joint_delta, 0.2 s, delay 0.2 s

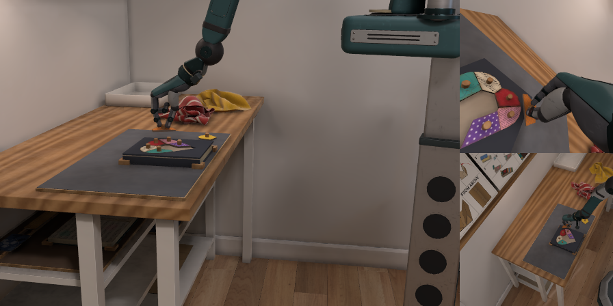R joints -13 62 100 -23 0, 632 143 884, 7 1 -100, 97 22 7, 0, tips 15 36 125, 16 58 126, 7 43 69. Torso joints 803. Camera -166 1413 1207, 41 -87 -26, -90 -43 1

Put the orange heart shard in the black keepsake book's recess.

R420482641334498499t500504499i501497499m500500500
